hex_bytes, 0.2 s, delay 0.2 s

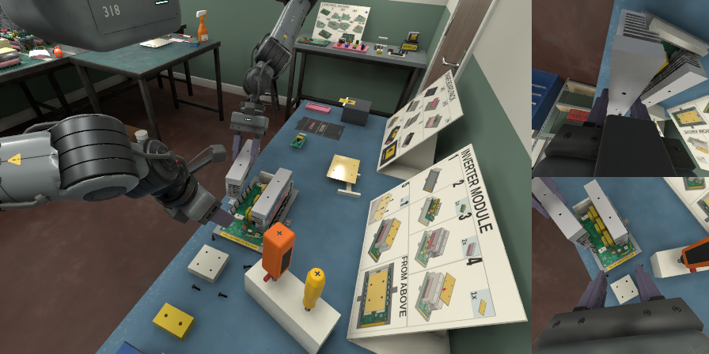R -83 415 364, 37 85 37, 71 0 -70, 50. L -43 445 591, -13 85 -52, 97 0 -24, 40. Base. Camera 584, 3 65 76, 100 -4 0

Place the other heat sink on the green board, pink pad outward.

80080080080080080077F7EF87888384D7FF857FFF800800800
